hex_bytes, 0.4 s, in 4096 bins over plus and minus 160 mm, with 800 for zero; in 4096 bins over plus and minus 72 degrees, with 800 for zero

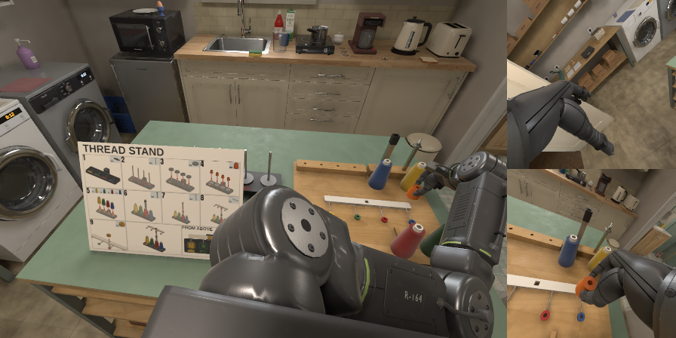R 459 492 461, -24 96 13, 48 0 88, 13, tips 13 21 104, 12 57 105, 5 37 57, -8 35 51, -18 34 46. L -417 147 -172, 0 100 0, 99 0 -17, 81, tips 13 10 103, 18 -89 104, 3 -90 105, -11 -90 102, -24 -88 86. Base. Head -80 42. Camera 616, 0 67 74, 100 0 0

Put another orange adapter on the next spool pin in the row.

C1D76168081C80276AFFF80E8817DB81B7817E58017FD7DE8008037E67FE8027E58017FC801800800800000800800800800800800800800800800800800800800800800800800800800
